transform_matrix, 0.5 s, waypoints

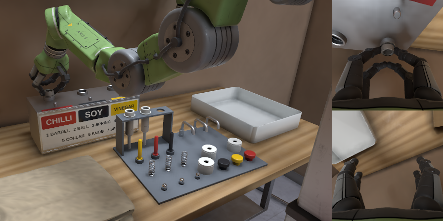R 718 -233 257, 0 0 -100, 39 92 0, 126, tips 18 -74 147, 18 74 147, -18 74 147, -18 -74 147. L 688 319 181, 51 9 -85, -16 99 1, 22, tips 18 19 146, 18 -19 146, -18 -7 142, -18 5 141. Base. Camera -247 537 501, 74 -55 -39, -57 -82 6
right matrix: -0.922 0.386 -0.001 0.718 0.386 0.922 0.003 -0.233 0.002 0.002 -1.000 0.257; gripper: 0.126; thumb: 0.018 -0.074 0.147; index: 0.018 0.074 0.147; middle: -0.018 0.074 0.147; ring: -0.018 -0.074 0.147
left matrix: -0.844 -0.162 0.511 0.688 -0.133 0.987 0.093 0.319 -0.519 0.010 -0.855 0.181; gripper: 0.022; thumb: 0.018 0.019 0.146; index: 0.018 -0.019 0.146; middle: -0.018 -0.007 0.142; ring: -0.018 0.005 0.141
base: 0.000 0.000 0.000

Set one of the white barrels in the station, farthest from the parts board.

right matrix: -0.922 0.386 -0.002 0.718 0.386 0.922 0.003 -0.233 0.003 0.002 -1.000 0.257
left matrix: -0.845 -0.162 0.510 0.689 -0.133 0.987 0.093 0.319 -0.518 0.010 -0.855 0.181; gripper: 0.041; thumb: 0.018 0.029 0.147; index: 0.018 -0.030 0.146; middle: -0.018 -0.024 0.145; ring: -0.018 0.023 0.145
